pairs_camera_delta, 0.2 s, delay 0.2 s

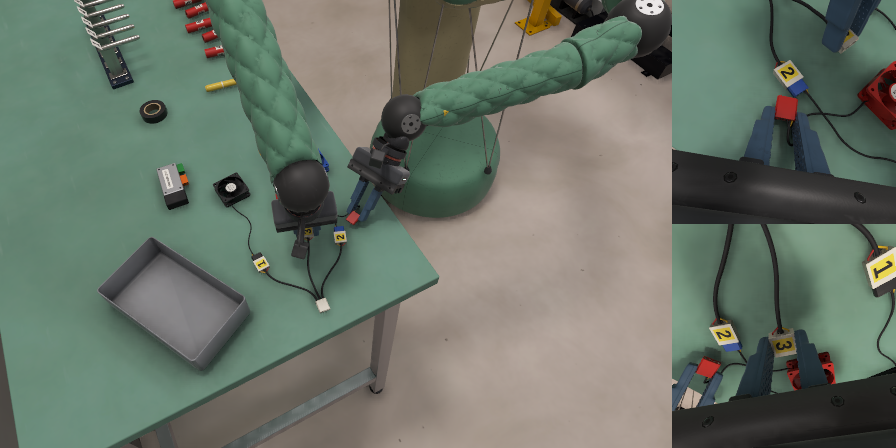R -57 13 983, -1 36 93, -98 16 -7, 23. L 46 -25 1024, -41 85 35, -77 -52 37, 20. Camera 1720, -3 -55 -84

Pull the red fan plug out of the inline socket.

R: position x=-21 y=+10 z=+14 rotation rx=-0.2 ry=-7.9 rz=-12.6 grip=-23 | L: position x=-1 y=-5 z=+10 rotation rx=+3.6 ry=+2.5 rz=-1.7 grip=-20
